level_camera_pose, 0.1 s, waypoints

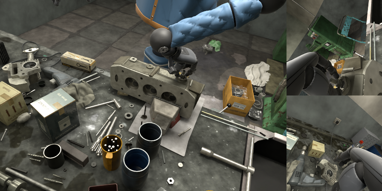R -237 281 800, 0 100 0, -87 0 -49, 96, tips 17 -13 122, 29 106 123, 6 107 125, -18 107 121. L 197 467 652, 5 95 31, -93 16 -32, 10, tips 16 -27 124, 25 -65 125, 6 -43 75, -13 -40 66. Camera 647, 6 68 73, 100 -9 0
R441570450500600500413500451096t500500500i500500500m500500500r500500500 L549617413505595531407516468010t500500500i500500500m500500500r500500500

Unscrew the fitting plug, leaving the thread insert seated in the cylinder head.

L549617413519595526402516511010i500499500m500500499
